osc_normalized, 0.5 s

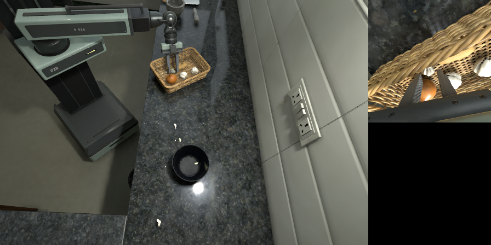R 468 434 879, 46 -25 -85, 48 88 0, 34. Camera 1015 -103 1716, -28 38 -88, 68 73 10

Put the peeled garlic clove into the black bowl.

[0.010, 0.009, 0.342, -0.248, -0.449, -0.011, 0.43]
